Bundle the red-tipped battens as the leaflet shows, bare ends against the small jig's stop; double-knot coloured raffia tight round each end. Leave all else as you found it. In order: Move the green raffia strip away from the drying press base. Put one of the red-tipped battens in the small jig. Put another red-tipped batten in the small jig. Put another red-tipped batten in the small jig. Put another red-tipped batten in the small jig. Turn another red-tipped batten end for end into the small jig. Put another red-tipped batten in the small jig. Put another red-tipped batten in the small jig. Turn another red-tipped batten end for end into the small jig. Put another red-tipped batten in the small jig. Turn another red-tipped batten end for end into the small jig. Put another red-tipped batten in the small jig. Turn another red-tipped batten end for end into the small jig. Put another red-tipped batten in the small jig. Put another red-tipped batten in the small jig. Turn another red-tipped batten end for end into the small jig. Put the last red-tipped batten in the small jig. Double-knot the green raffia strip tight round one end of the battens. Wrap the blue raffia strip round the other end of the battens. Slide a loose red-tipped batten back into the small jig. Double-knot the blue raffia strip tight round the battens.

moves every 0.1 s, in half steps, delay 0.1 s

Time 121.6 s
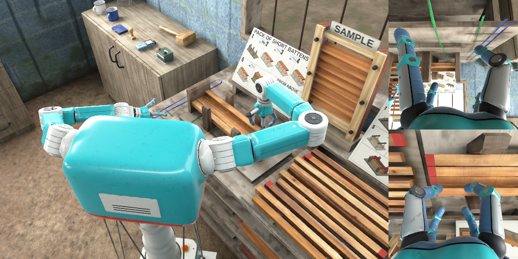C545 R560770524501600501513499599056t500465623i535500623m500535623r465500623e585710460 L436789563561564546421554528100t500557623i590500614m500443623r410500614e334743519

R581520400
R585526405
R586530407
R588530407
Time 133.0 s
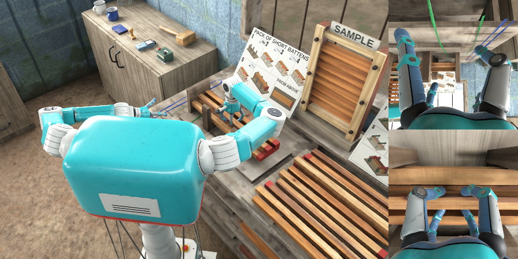C545 R527793558500600500513500599048t500472621i528500621m500533622r468500622e558734493 L435789563561564546421554528100t500557623i590500614m500443623r410500614e334743519

R499488498519500475500e511484496
R501484497522500472500m500499500r500500501
R504484501521500474500m500498500r503500500
R511490507513500483500
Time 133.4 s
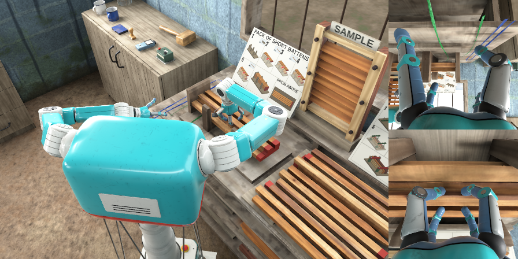C545 R528791559517598513511485598048t500471621i528500621m500533622r466500623e560732493 L435789563561564546421554528100t500557623i590500614m500443623r410500614e334743519

R517494513
R517496513
R514496510
hold
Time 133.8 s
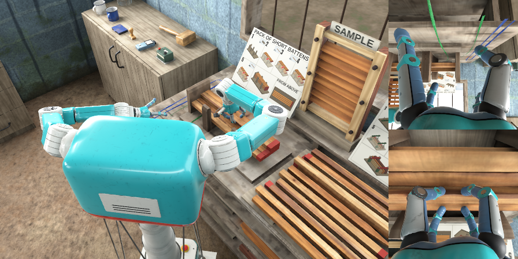C545 R531790561522596517510481598047t500471622i529500621m500531622r469500622e560731493 L435789563561564546421554528100t500557623i590500614m500443623r410500614e334743519

hold
R503490501496502506500
R502478499491502511500i497500500
R502468499487500517500
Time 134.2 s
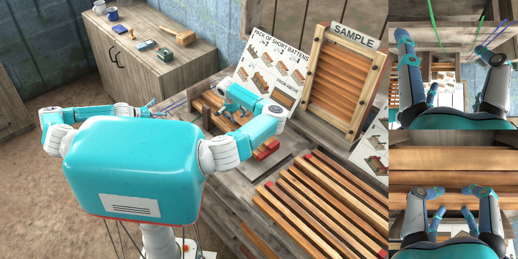C545 R531790561520597515511482598048t500470622i530500622m500531622r469500622e560731493 L435789563561564546421554528100t500557623i590500614m500443623r410500614e334743519

R502464499484500522500t500499500i498500500
R500476500488500516500t500497501i503500501m500501501r499500500
R499490498t500496501i505500501m500502501r498500500
Rt500497501i505500501r498500501
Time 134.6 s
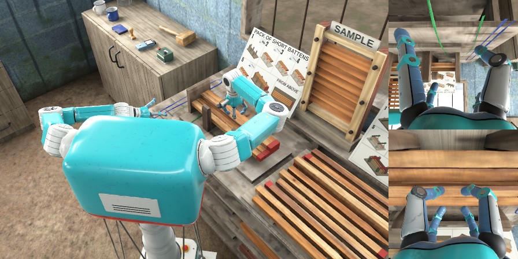C545 R531784561507600506513493599048t500470622i528500622m500532622r469500622e560728494 L435789563561564546421554528100t500557623i590500614m500443623r410500614e334743519

Rt500498501i504500501
hold
hold
R501486497499500503500t500498500i502500500m500502500r498500500
R504472494496500506500i502500500
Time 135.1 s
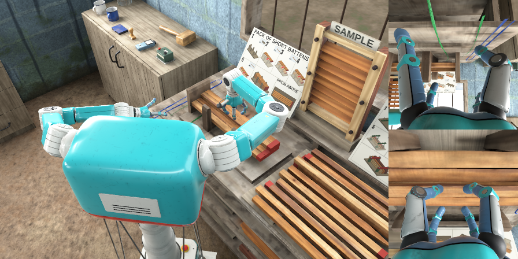C545 R531784561507600505513494599053t500467623i533500623m500533623r467500623e560728494 L435789563561564546421554528100t500557623i590500614m500443623r410500614e334743519

R508458487494500506500
R514450477494500508500
R526450458496500506500
R542460434497502503500
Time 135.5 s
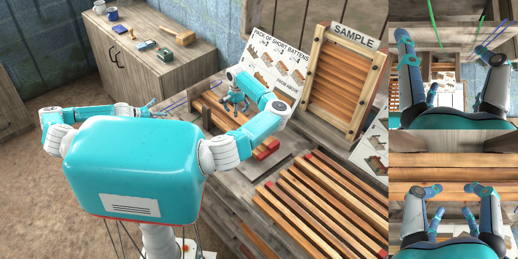C545 R532778559503600502513497599056t500465623i535500623m500535623r465500623e563725492 L435789563561564546421554528100t500557623i590500614m500443623r410500614e334743519

R555472417
R567484407
R574492405
R578496403e559462395
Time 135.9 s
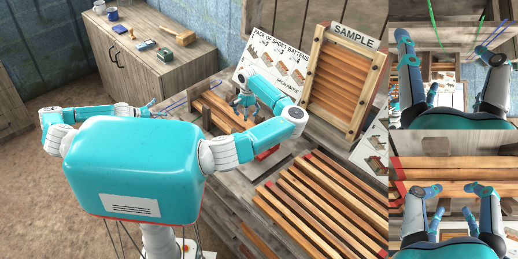C545 R544770542501600501514499599057t500465623i535500623m500535623r465500623e576721477 L435789563561564546421554528100t500557623i590500614m500443623r410500614e334743519

R579498401
R580500403
R582508408
R586518414
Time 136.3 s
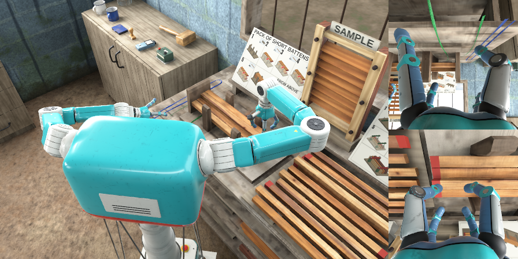C545 R559770523501600501514499599057t500465623i535500623m500535623r465500623e586712453 L436789563561564546421554528100t500557623i590500614m500443623r410500614e334743519

R589526419
R592528420
R592528420
R592528420
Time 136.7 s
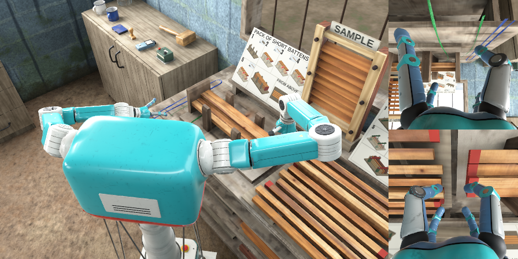C545 R580775502501600501514499599057t500465623i535500623m500535623r465500623e587699434 L435789563561564546421554528100t500557623i590500614m500443623r410500614e334743519

R590528421
R592528422
R592526422
R594522421
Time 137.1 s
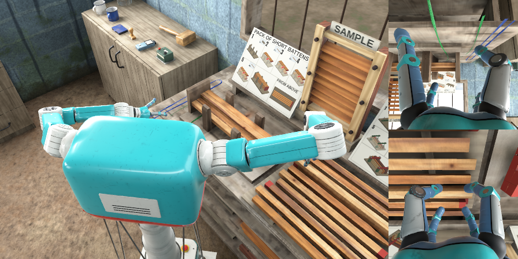C545 R600782485501600500514499599057t500465623i535500623m500535623r465500623e584689426 L435789563561564546421554528100t500557623i590500614m500443623r410500614e334743519

R596516421500500500500
R597512423
R598508426
R594506432
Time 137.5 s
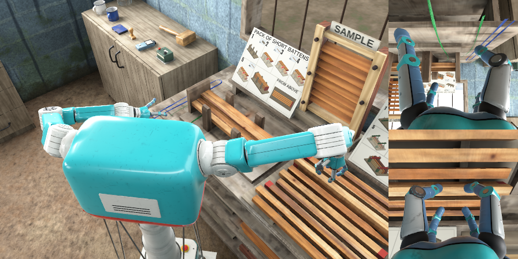C545 R621786467501600500514500599057t500465623i535500623m500535623r465500623e583687424 L435789563561564546421554528100t500557623i590500614m500443623r410500614e334743519

R558502458
R518500486
hold
R498496501500500500500
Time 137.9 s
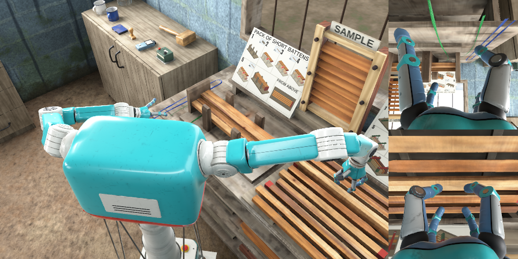C545 R634787457500600500514500599057t500465623i535500623m500535623r465500623e585691424 L436789563561564546421554528100t500557623i590500614m500443623r410500614e334743519

hold
hold
R500536494
R503572489
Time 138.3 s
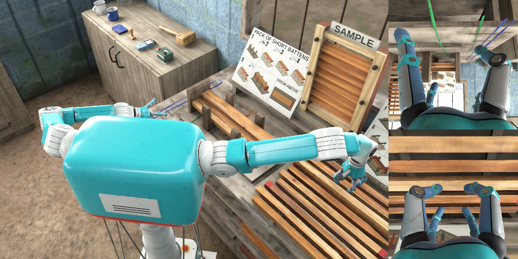C545 R634788458501600500514499599057t500465623i535500623m500535623r465500623e585691424 L435789563561564546421554528100t500557623i590500614m500443623r410500614e334743519

R501572491
R501546497
R497524499
R494514496
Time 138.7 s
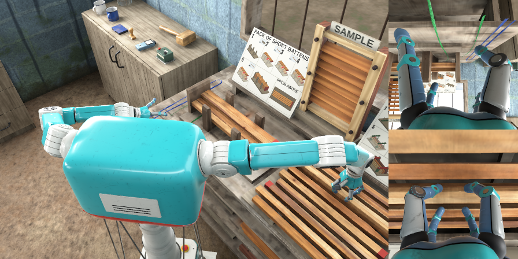C545 R634801456500600500513500599057t500465623i535500623m500535623r465500623e587701425 L435789563561564546421554528100t500557623i590500614m500443623r410500614e334743519

R496512495
R497510497
R497504497
R497500499
